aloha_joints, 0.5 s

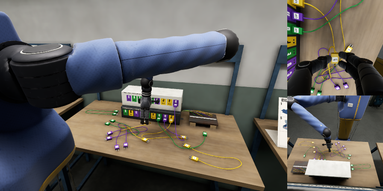R joints 99 51 -115 115 -70 -1 -36, 654 -303 113, -3 4 -100, -99 -14 2, 19, tips 0 -21 176, 15 19 178, -15 20 178. Torso joints 815. Base. Camera -222 -562 667, 88 27 -38, 29 -96 -2
[1.724, 0.899, -2.008, 2.014, -1.226, -0.013, -0.621, 0.12, 0.000, -0.021, 0.176, 0.015, 0.019, 0.178, -0.015, 0.020, 0.178, 0.815, 0.000, 0.000, 0.000]

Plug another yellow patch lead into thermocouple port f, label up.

[1.646, 0.889, -1.922, 1.897, -1.228, -0.049, 0.284, 0.03, 0.000, 0.001, 0.167, 0.015, 0.001, 0.171, -0.015, 0.003, 0.171, 0.819, 0.000, 0.000, 0.000]
